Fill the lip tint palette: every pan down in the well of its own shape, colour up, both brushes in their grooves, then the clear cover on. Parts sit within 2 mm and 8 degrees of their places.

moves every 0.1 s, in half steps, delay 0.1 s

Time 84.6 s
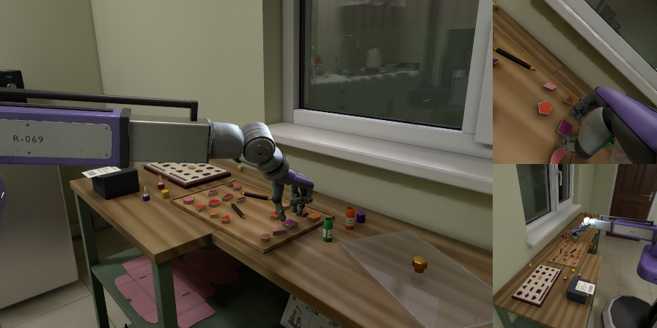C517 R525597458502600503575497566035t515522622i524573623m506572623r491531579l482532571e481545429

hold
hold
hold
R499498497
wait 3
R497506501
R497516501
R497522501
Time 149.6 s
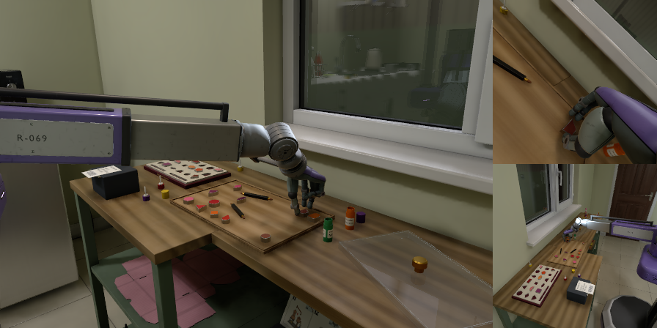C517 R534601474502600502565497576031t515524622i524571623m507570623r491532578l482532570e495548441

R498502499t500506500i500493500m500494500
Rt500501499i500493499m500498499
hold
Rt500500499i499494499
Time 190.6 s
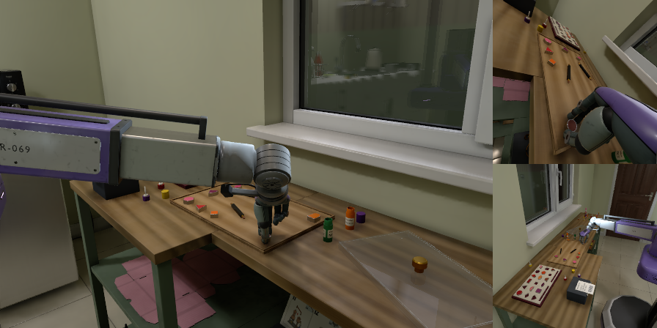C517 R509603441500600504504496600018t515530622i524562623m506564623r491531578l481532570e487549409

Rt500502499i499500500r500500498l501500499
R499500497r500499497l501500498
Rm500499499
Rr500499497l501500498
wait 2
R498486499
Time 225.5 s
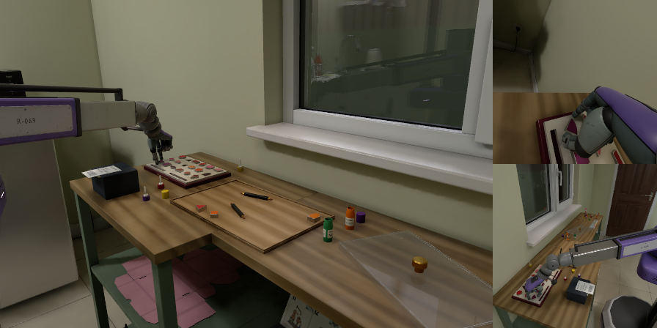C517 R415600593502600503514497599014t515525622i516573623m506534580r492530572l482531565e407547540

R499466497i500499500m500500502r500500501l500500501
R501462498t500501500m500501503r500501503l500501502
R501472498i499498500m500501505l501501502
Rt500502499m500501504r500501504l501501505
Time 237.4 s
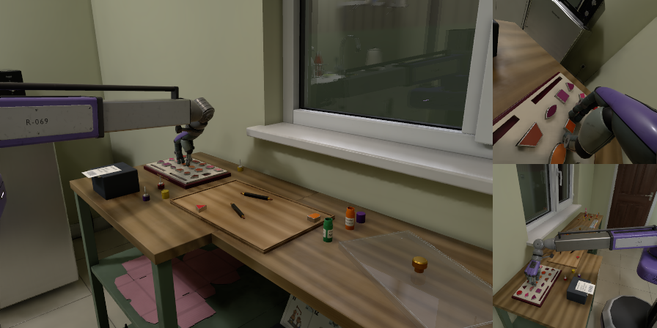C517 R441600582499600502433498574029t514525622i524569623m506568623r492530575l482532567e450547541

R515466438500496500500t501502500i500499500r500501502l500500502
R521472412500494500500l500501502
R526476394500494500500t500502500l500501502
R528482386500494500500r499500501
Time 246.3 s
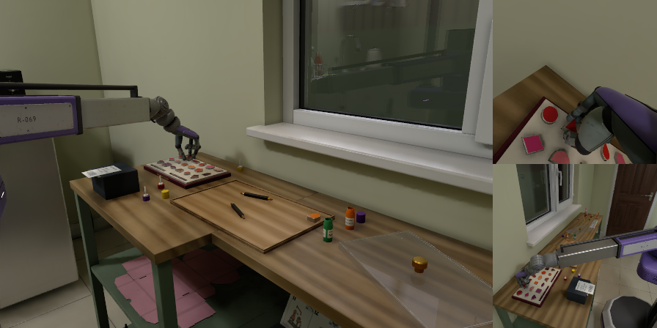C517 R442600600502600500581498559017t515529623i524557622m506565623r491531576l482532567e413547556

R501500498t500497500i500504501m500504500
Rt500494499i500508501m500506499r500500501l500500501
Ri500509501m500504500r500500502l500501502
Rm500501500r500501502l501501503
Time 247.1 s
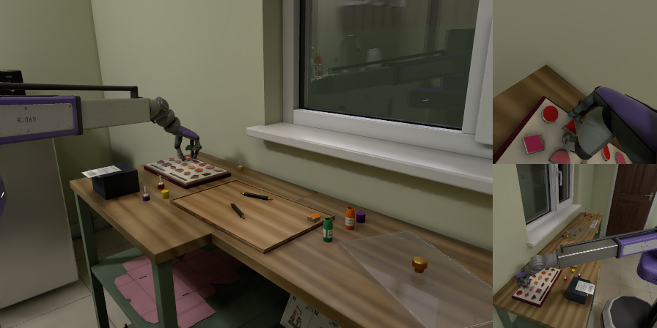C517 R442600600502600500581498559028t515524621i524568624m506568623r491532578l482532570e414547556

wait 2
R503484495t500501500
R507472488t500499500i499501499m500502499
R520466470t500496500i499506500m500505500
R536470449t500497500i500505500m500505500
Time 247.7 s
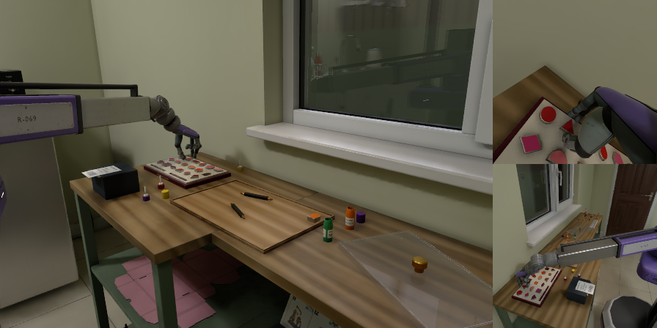C517 R443598599502600500581498559028t515525622i524568623m506568623r491532578l482532570e414545555

R552476428
R560480416
R567484407500498500500
R568486405
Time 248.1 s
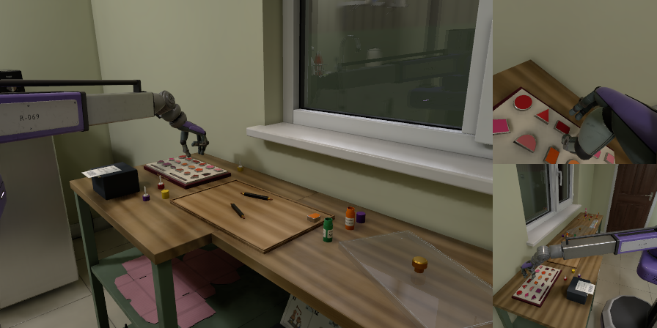C517 R452594587502600501581498559036t515522622i524573623m506573623r491532578l482532570e421541544

R569488403
R571490404
R572492402
R569492403500498500500
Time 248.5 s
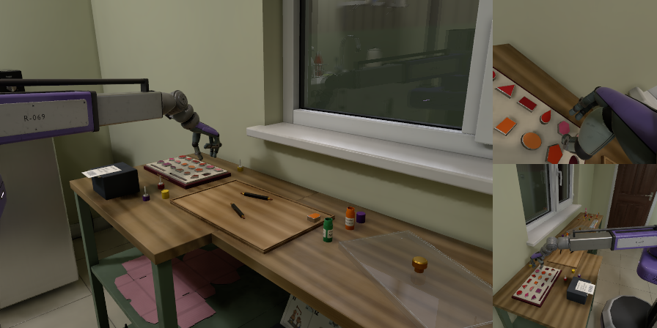C517 R465592569501600501580498560036t515522622i524573623m506573623r491532578l482532570e433540526

R569494403
R569494403
R569496403
R569496403
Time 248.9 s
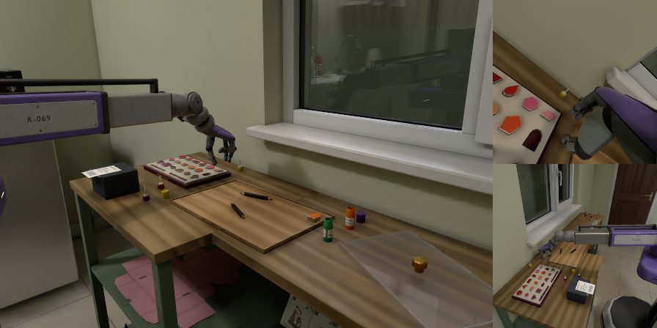C517 R479591550501600501579498561036t515522622i524573623m506573623r491532578l482532570e444539509

R572496402501498498500
R572496402
R570498401
R569498403
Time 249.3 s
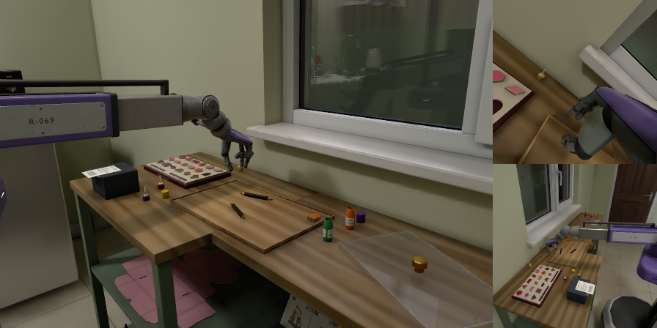C517 R493590532502600502579498562036t515522622i524573623m506573623r491532578l482532570e455539493

R569498403
R571500404498498499500
R570500401
R570502401
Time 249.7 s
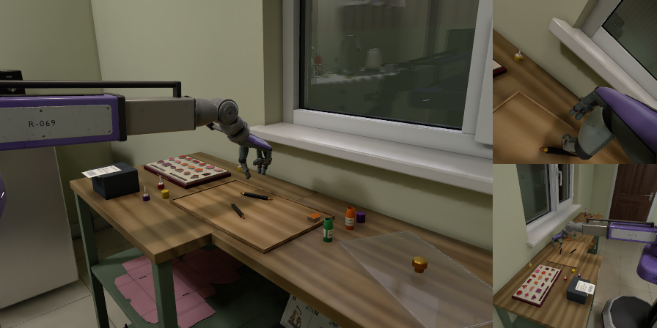C517 R507591513502600502578498562036t515522622i524573623m506573623r491532578l482532570e466539477

R570502401
R571502404
R569504403
R569506403501498498500
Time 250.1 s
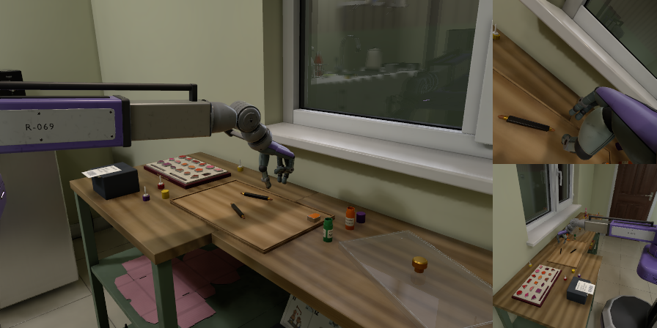C517 R521591495502600501578498563036t515522622i524573623m506573623r491532578l482532570e478540462

R567508407
R564510409
R555512421
R546514434
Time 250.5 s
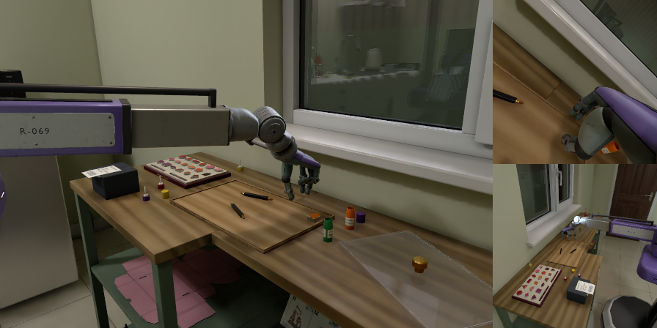C517 R534593477502600502577497563036t515522622i524573623m506573623r491532578l482532570e490541446

R532516456
R519518472
R507512486
hold
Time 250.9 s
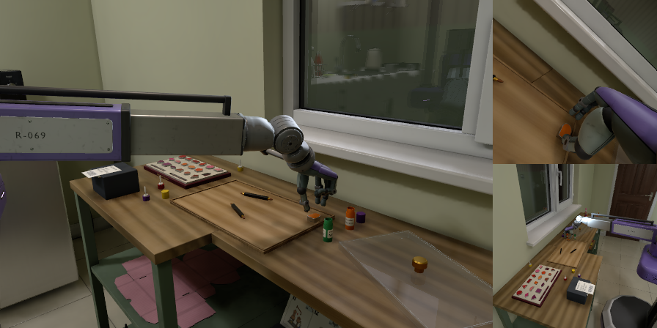C517 R541597467502600502577497563036t515522622i524573623m506573623r491532578l482532570e497544438

hold
hold
hold
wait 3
R498506499500498500500
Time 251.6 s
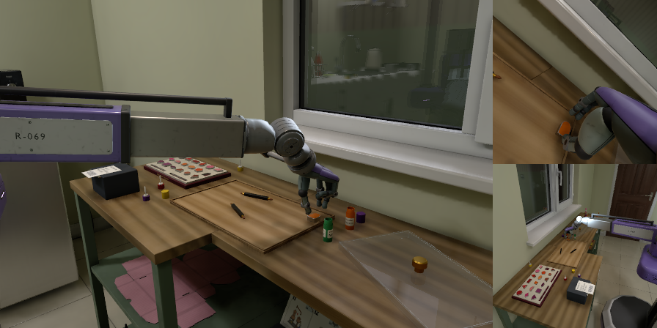C517 R541597467503600502577497563036t515522622i524573623m506573623r491532578l482532570e497545438

R496516500
R496522498
R496522498t500503500i500494500m500498500
R498516499t500507500i500490500m500495500
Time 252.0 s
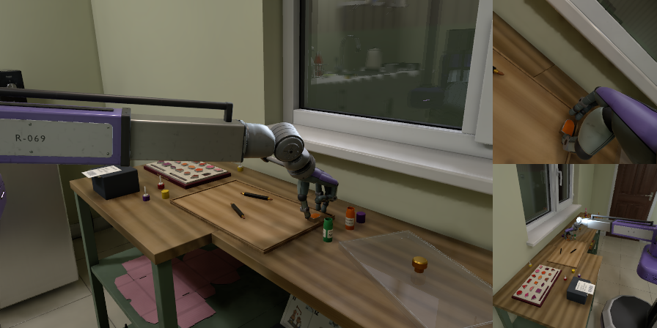C517 R541601467502600502577497564035t515522622i524572624m506573623r491532578l482532570e497547438

R498508499i500490499m500495500
R498502499t500505500i500491499m500495500
Rt500502499i499498499m500499499
Rt501503499m500499499r500499498l501500499
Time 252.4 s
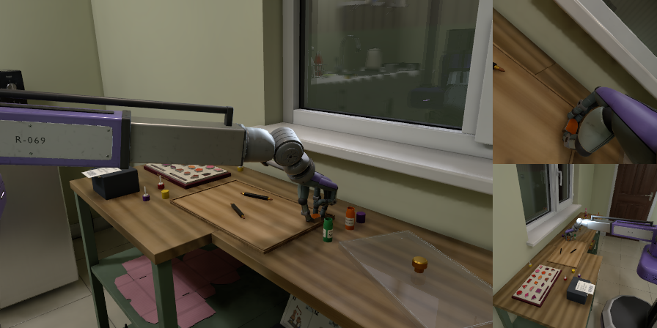C517 R541603467503600502577497564024t515526623i525563623m506568623r491532578l482532570e497549438

Rr500499497l501500498
Rr500499496
hold
hold
R501488498
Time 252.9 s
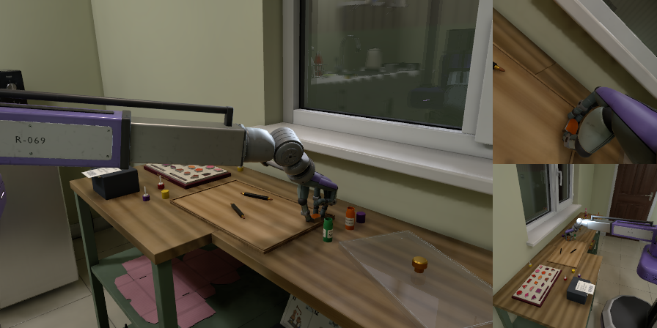C517 R541603467502600502577497564025t515526622i524564623m506569623r491531576l482532568e497550438

R497474501
R487462511
R473456529
R455462551
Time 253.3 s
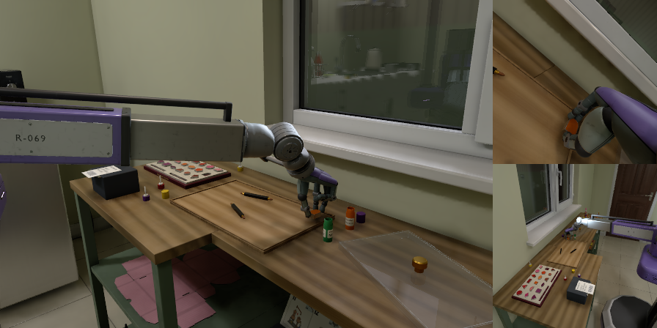C517 R540599467503600502577497564025t515526622i524564623m506569623r492531576l482532568e496546439

R439468569
R425476583
R420480587
R419486591
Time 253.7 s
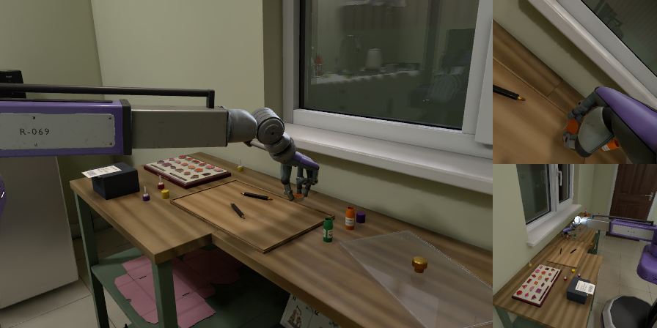C517 R530593480503600501577497564025t515526622i524564623m506569623r492531576l482532568e486541449

R418488592
R420490591
R421492590t499503499l501500499
R421494590
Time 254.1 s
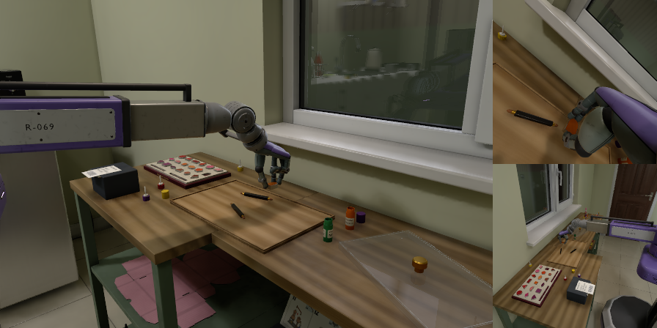C517 R514591498503600501577497564025t515526622i524564623m506569623r492531576l482532568e472539463

R419496591502498501500
R419496591
R419498591
R419500591
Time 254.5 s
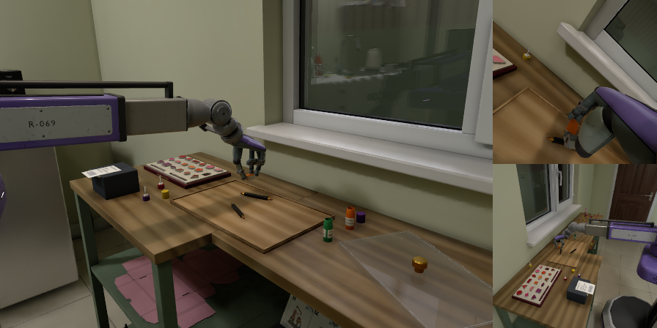C517 R499590515503600502577497564025t514526622i524564623m506569623r492531575l483532567e459539478

R420502589
R421504590
R421504590
R423508586
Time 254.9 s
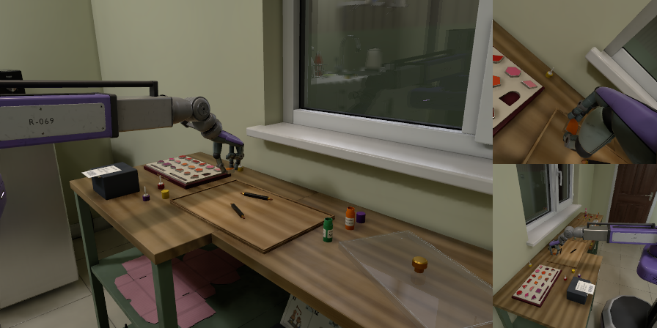C517 R483591533503600502577497564025t514526622i524564623m506569623r492531575l483532567e446539493

R426510581
R436514570
R448518556
R468522535
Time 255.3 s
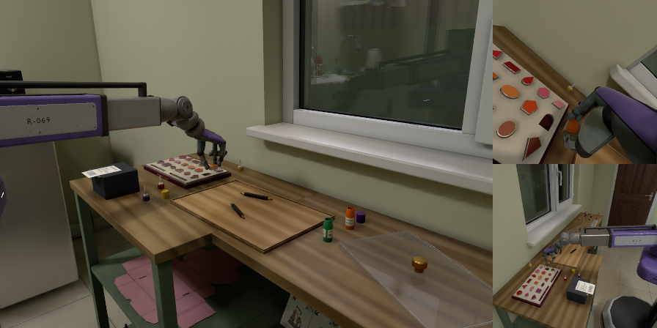C517 R469593550503600502577497564025t514526622i524564623m506569623r492531575l483532567e435541507

R484522518
Rt501503500r500500499
R497504501
hold
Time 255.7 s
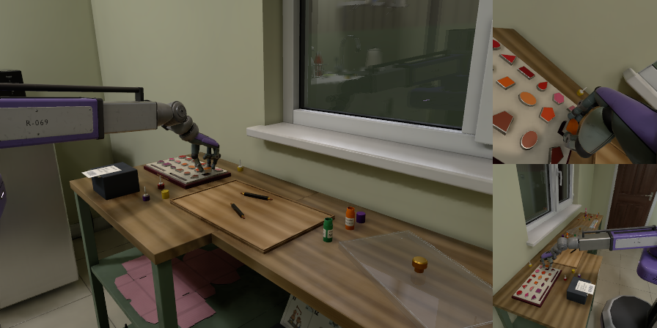C517 R464597555502600502577497564025t514526622i524564623m506569623r492531575l483532567e431545512

hold
hold
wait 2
R498502499501492503500
R497506501502486505500t501502499i500499500m500499500
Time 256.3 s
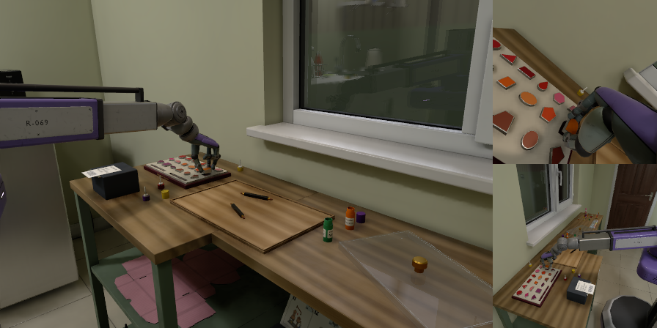C517 R464598555502600502576497565025t514526622i524564623m506569623r492531575l483532567e431545512

R497508501503488504500t500501500
R497508501501494503500t500499500i500501500m500501500r500500501
R498506499r500500501
R501504498t500499500i500502500m500502500r500500499
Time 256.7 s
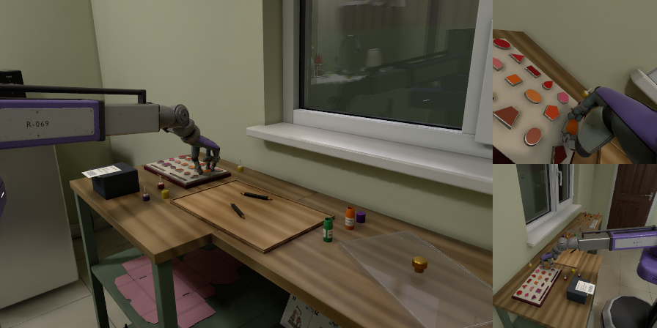C517 R464600555500600503572499570027t515525623i524564623m506569623r492531575l483532567e433546511

R501502498t500499500r500500499
Rt500497500i500504500m500503500l500500501
Rt500496500i500505500m500503500
Rt500495500i500504500m500502500
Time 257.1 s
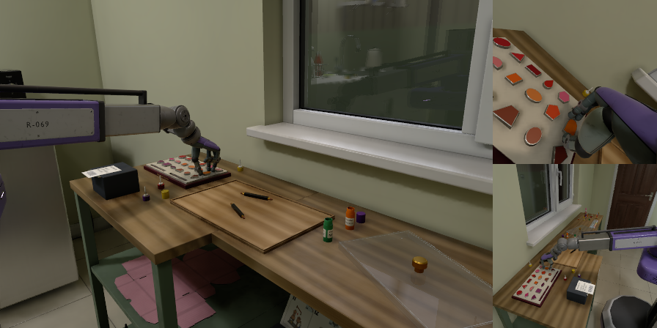C517 R464600555499600502572499570030t515524622i524567623m507572623r492531575l483532567e433547511

Rt500495500m500499500
Rt500495500
hold
hold
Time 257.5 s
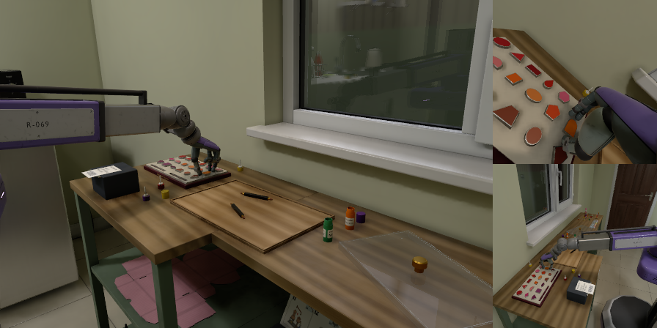C517 R464600556499600502572499570035t515520622i524570623m506572623r492531575l482532567e433547511

hold
R500484496
R504470493t500501500i500495499m500498500r500501503l500501504
R516462479501498498500t500506500i500494500m500495500
R529464461500494500500t501510500
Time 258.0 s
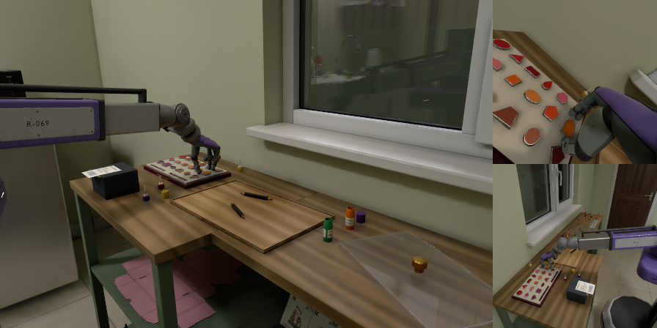C517 R464598555500600502572499570036t514519622i524569623m506571623r492531576l482532568e433545511

R546468443500492500500t500506500m500495500
R557474430498490499500t500505500
R565482419498490499500t500501500i500499500m500499500
R570488415498488499500t501506498i500497499m500498499r500499497l500500498
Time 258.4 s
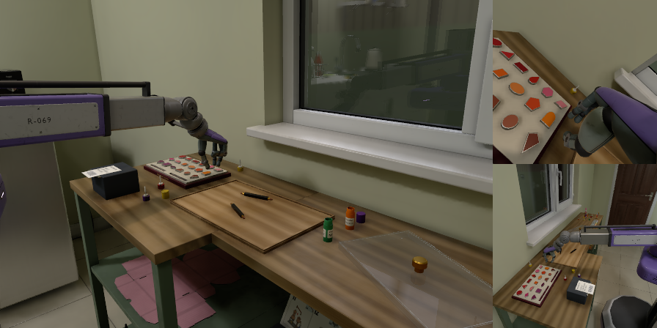C517 R472592546500600502568499573023t515527622i524564623m506565623r492532579l482532570e440540502

R571490413500488500500t500501500i500500499m500499500r500499499l500500501
R570494415500488500500t500501500i500500499l500500501
R570498415497490501500t500504499i500499500m500498499r500499498l501500499
R570504415497490501500m500498499r500499496l501499496
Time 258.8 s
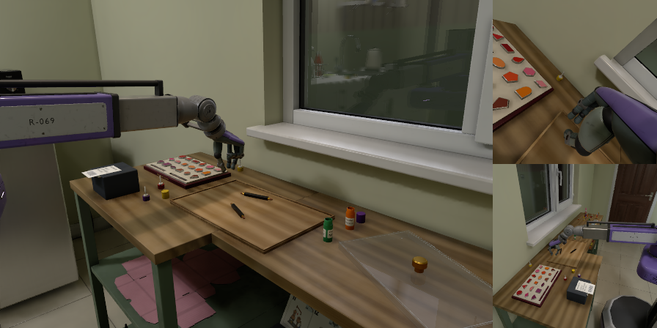C517 R485590530500600502562499578019t515530622i524563622m506564623r492531578l482532570e453539487

R568508418498490499500
R563512423498490499500r500499496l501499496
R553516433498490499500t499497501i500503500m500502501r499501503l500501502
R542518445498492499500t499496502r499501503
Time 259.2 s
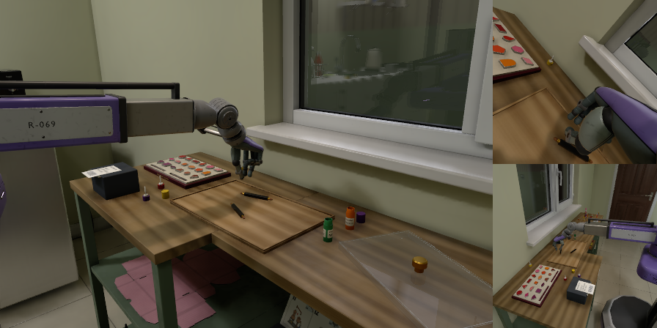C517 R499592514500600500556500583012t516534620i524561622m506562622r492530574l483531566e466540474

R528522465l500501502
R515522481500498500500r500501501l500501502
R505516491i500499500r500500501l500501502
hold
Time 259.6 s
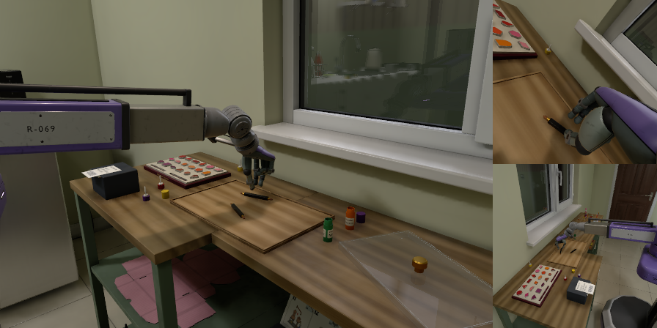C517 R505597506500600500553500585019t515530622i524564622m506564623r491531577l482532568e472543467

hold
Ri500501501l500500501
hold
hold
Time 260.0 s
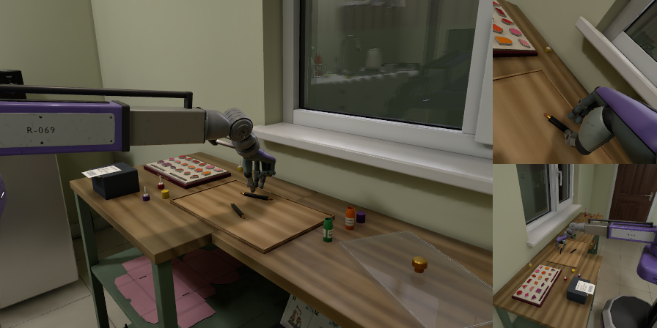C517 R505598506500600500553500585019t515530622i524564623m506564623r491531579l482533570e473544467

hold
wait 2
R498506499
R498516499500502500500
R498522499
